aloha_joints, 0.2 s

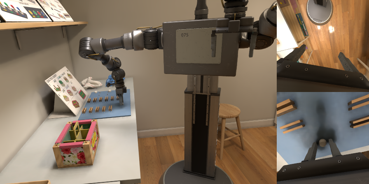R joints 87 68 135 125 54 -24 -29, 7 -543 27, 0 0 -100, -92 -38 0, 40. L joints 141 26 -99 129 -69 44 -162, 356 150 439, 0 0 -100, 0 100 0, 110. Torso joints 766. Base. Camera 1134 149 576, -84 -41 -34, -41 91 -8
[2.453, 0.453, -1.720, 2.259, -1.210, 0.760, -2.822, 1.00, 1.516, 1.195, 2.356, 2.184, 0.946, -0.413, -0.506, 0.36, 0.766, 0.000, 0.000, 0.000]

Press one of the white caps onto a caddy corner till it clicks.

[2.453, 0.453, -1.720, 2.258, -1.210, 0.760, -2.822, 1.00, 1.517, 1.194, 2.355, 2.185, 0.947, -0.413, -0.506, 0.02, 0.766, 0.000, 0.000, 0.000]
